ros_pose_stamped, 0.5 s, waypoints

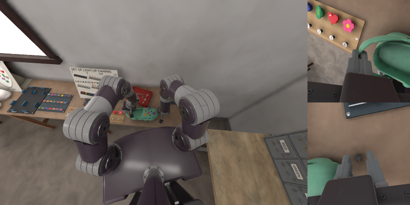R 362 -182 55, 39 -13 -91, -31 -95 0, 30. L 397 126 108, 8 41 -91, -19 -89 -42, 4. Base. Head -13 61. Camera 8 -15 889, 47 -11 -88, -23 -97 0
right_pose: {position: {x: 0.3617, y: -0.1816, z: 0.0546}, orientation: {x: 0.965, y: -0.155, z: 0.210, w: 0.035}}
right_gripper: {position: 0.0300}
left_pose: {position: {x: 0.3969, y: 0.1261, z: 0.1084}, orientation: {x: -0.972, y: 0.100, z: -0.021, w: 0.212}}
left_gripper: {position: 0.0042}
base: {forward: 0.0000, left: 0.0000, turn_left: 0.000}
head: {pan: -0.228, tilt: 1.063}

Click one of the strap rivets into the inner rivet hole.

right_pose: {position: {x: 0.3756, y: -0.1821, z: 0.0180}, orientation: {x: 0.972, y: -0.096, z: 0.212, w: 0.021}}
left_pose: {position: {x: 0.3958, y: 0.1261, z: 0.1087}, orientation: {x: -0.972, y: 0.100, z: -0.020, w: 0.213}}
left_gripper: {position: 0.0068}
base: {forward: -0.0001, left: -0.0002, turn_left: 0.000}
